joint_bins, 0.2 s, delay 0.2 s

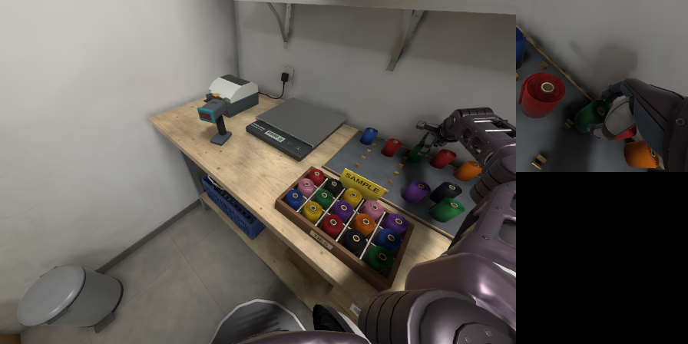R joints 96 76 -106 39 83 -45 24, 433 -725 60, 5 -7 -100, 58 -81 9, 40, tips 13 13 104, 20 66 105, 5 66 105, -8 33 53, -17 33 47. Torso joints 638. Base. Camera 127 -26 459, 66 -18 -73, -27 -96 0

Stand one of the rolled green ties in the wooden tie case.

141 129 132 129 119 116 125 80 128 128 128 128 128 128 128 128 128 128 128 127 128 128 127 128 128 128 128
